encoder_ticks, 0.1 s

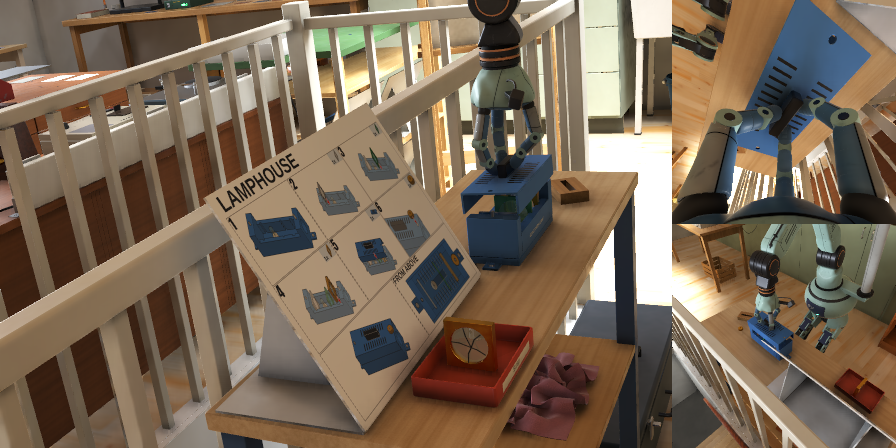R joints -11 17 97 -2 56 11, 467 96 132, 0 0 -100, 100 4 0, 24, tips 0 -11 142, 20 13 147, -21 13 147. Torso joints 188. Base. Camera 12 1350 521, 50 -80 -33, -87 -48 -13
1917,2244,3147,2020,2684,2168,24,0,-11,142,20,13,147,-21,13,147,188,0,0,2048

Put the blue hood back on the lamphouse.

1914,2229,3181,2011,2638,2177,9,0,0,136,15,2,144,-15,2,144,188,0,0,2048
